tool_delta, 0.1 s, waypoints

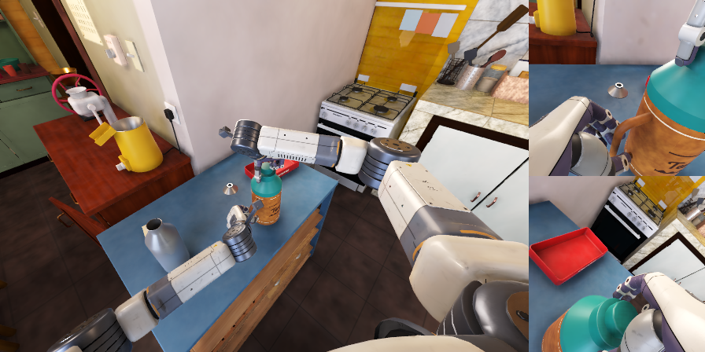R 8 472 529, 0 100 0, 59 0 81, 72, tips 15 3 124, 24 91 125, 6 91 125, -10 40 66, -22 40 60. L -43 607 450, 46 71 53, 75 0 -66, 18, tips 15 -30 124, 21 -63 126, 4 -63 125, -12 -64 122, -28 -66 109. Base. Head -21 43. Camera 1470, 0 68 73, 100 0 0

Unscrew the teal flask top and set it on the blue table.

R500500500500500500489t500505500i500494500m500494500r500500500l500500499 L500500500500500500501t500501500i500500499m500500500r500500500l500499500 B500500500 E504500
